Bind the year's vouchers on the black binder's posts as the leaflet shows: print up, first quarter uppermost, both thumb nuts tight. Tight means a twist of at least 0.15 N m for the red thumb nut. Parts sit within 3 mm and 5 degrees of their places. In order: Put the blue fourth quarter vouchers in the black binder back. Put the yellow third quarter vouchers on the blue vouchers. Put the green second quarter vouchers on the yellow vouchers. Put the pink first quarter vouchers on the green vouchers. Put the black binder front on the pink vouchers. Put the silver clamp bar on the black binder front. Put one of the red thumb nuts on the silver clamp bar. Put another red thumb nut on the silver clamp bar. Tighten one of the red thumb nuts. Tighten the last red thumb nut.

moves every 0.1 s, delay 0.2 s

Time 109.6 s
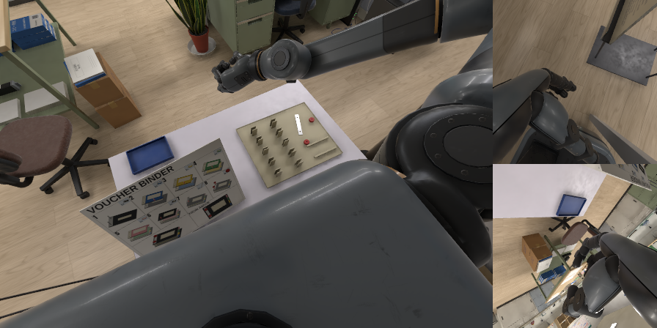C566 R486602372454522586434556450017t517523607i526569609m506544575r487540567e594531319 L442731170480571567525437574096t517513622i529394623m506393625r482393621e457596158 E475566

R512517505509487489500
R518525506511483485500
R521530508512480481500
R523534508511480479500
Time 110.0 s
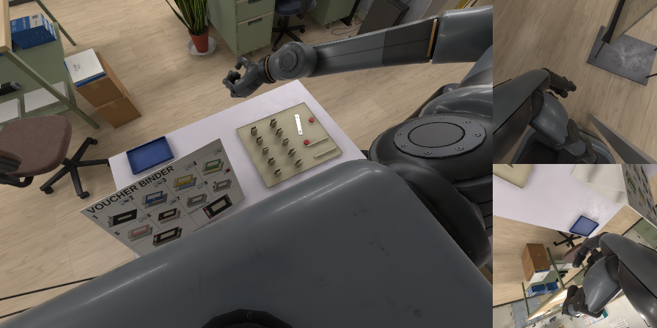C566 R492609374440520578456573448017t517523607i526569609m506544575r487540567e599541316 L442731170480571567525437574096t517513622i529394623m506393625r482393621e457596158 E475566

R524536508509481478500
R527537509507482477500
R529537509506482477500
R530536508504483477500e490504510
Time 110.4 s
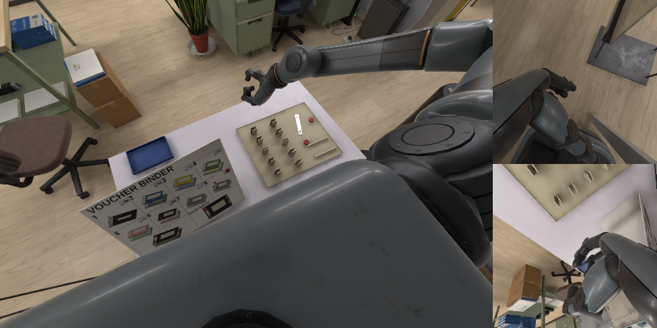C566 R502625377427531561498588453017t517523607i526569609m506544575r487540567e600547316 L442731170480571567525437574096t517513622i529394623m506393625r482393621e457596158 E475566

R531536508502484477500e488502512
R531535508501486478500e487504512
R531533508500487478500e488508510
R533532508499487477500e486508511
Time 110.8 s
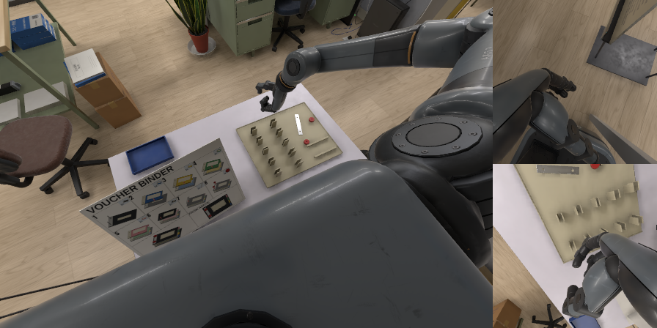C566 R516642380428553544539584462017t517523607i526569609m506544575r487540567e596548320 L442731170480571567525437574096t517513622i529394623m506393625r482393621e457595158 E475566

R534533508498487477500
R534531508497488477500
R535530507495490477500
R535529507494491477500
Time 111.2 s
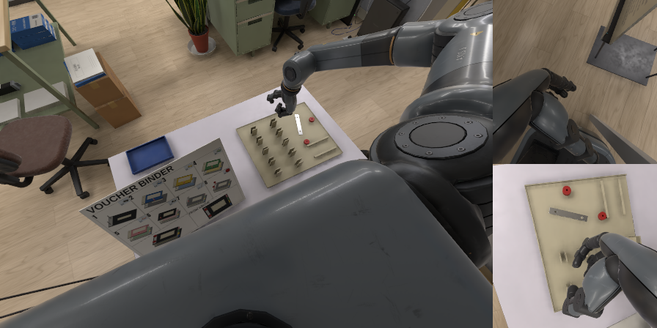C566 R531657383442577528572564472017t517523607i526569609m506544575r487540567e590552325 L442731170480571567525437574096t517513622i529394623m506393625r482393621e457595158 E475566

R536528507494491476500
R537527507493491476500
R537527506492492476500
R538527506491492476500
